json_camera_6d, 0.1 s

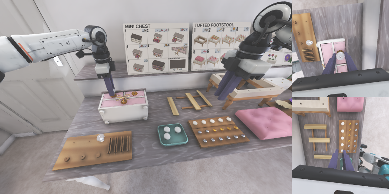R 321 -8 420, 0 74 67, -1 67 -74, 17. L -184 -33 530, 0 74 67, -18 -66 73, 35. Base. Head 0 42. Camera 488, 0 -74 -67
{"right": {"position": [0.321, -0.008, 0.420], "rotation": [1.000, 0.004, -0.005, -0.006, 0.674, -0.739], "gripper": 0.017}, "left": {"position": [-0.184, -0.033, 0.530], "rotation": [-0.985, 0.116, -0.131, -0.175, -0.659, 0.732], "gripper": 0.035}, "base": [0.000, 0.000, 0.000], "head": [0.002, 0.734]}

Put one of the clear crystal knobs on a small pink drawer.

{"right": {"position": [0.321, -0.008, 0.420], "rotation": [1.000, 0.004, -0.005, -0.006, 0.674, -0.739], "gripper": 0.017}, "left": {"position": [-0.184, -0.030, 0.532], "rotation": [-0.985, 0.116, -0.131, -0.175, -0.659, 0.732], "gripper": 0.025}, "base": [0.000, 0.000, 0.000], "head": [0.001, 0.734]}
